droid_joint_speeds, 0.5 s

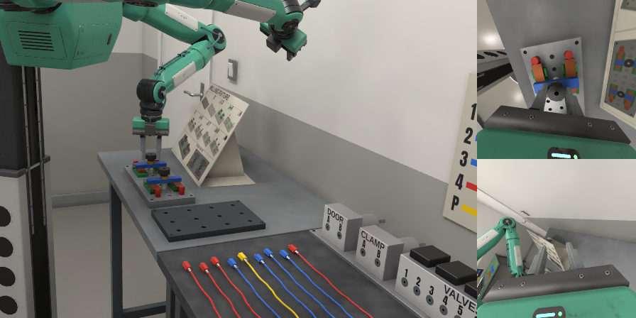R joints 94 32 -99 90 -35 39 -28, 630 40 449, -3 88 -48, 83 -25 -51, 40. L joints 62 45 -128 135 31 -71 -148, 226 193 79, 0 0 -100, 97 23 0, 35. Torso joints 916. Base. Camera 727 -1286 549, -14 95 -29, 98 16 6

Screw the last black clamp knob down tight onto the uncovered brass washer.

[0.00, 0.00, 0.00, 0.00, 0.00, 0.00, 0.00, 0.64, -0.19, 0.10, 0.22, 0.00, -0.01, -0.08, 0.63, 0.58, 0.000, 0.000, 0.000, 0.000]
